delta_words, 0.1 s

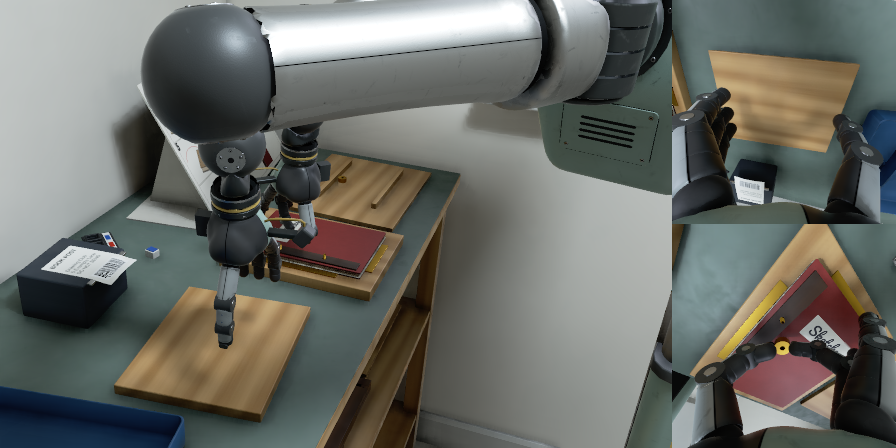R -42 598 1106, -4 100 8, -47 -9 88, 12, tips 0 -17 129, 23 87 141, 0 13 131, -23 85 142. L -95 543 821, 3 99 13, -22 13 -97, 118, tips 0 69 145, 23 -67 147, 0 -67 147, -23 -67 147. Base. Camera 654, 2 46 89, 100 -5 0

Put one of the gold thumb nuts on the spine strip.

R left 3 down 1 near 2 ccw 1 close 12t500503499i500500500m500495498r500500500 L near 1 tipaway 0 open 1t500500500i500500500m500500500r500500500
